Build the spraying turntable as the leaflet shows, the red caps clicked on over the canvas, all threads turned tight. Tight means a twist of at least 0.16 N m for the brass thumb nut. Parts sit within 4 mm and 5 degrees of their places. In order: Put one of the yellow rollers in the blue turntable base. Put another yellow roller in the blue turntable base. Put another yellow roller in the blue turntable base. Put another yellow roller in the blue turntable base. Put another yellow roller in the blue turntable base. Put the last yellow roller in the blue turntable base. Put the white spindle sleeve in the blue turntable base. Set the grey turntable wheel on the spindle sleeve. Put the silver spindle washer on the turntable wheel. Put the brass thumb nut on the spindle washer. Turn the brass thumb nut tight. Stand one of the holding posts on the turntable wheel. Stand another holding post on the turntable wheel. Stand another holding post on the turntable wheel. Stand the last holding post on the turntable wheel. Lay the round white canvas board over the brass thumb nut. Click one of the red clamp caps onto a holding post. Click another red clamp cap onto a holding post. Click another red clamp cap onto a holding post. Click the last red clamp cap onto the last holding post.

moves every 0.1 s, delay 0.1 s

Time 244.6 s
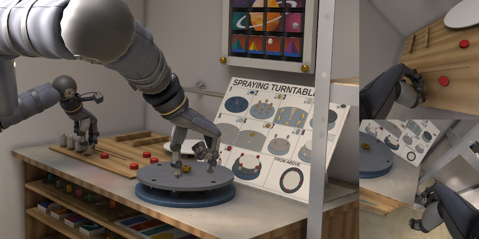C511 R506577529500600500587500548036t515512624i515581625m506544574r490540566l479539559e471506440 L427605696500600500466500406023t515474625i524435625m506435626r490460566l478461560e350581636

L500499500t500490498m500502499r500500497
L500492500t501491498l501500497e499497506
L501482500m500503499r500500497
L504470497500502500500r500500497l501500497
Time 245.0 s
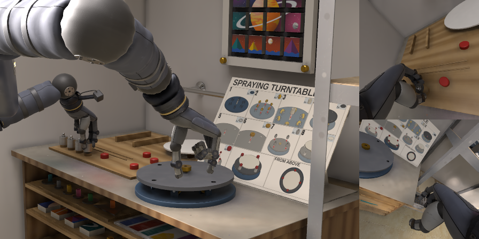C511 R506577529500600500587500548036t515512624i515581625m506544574r490540566l479539559e471506440 L427603696500600500465500406022t515472624i525436626m506435625r490460563l479461557e350580637

L511462494500504500500t502491498i499507498r500500497
L524466487500507500500t502490498m500504499r500500497l500500498
L536477480500510500500t502489497i498508498m500504498r500500497l500500498
L542489475500511500500t502488497l500500498
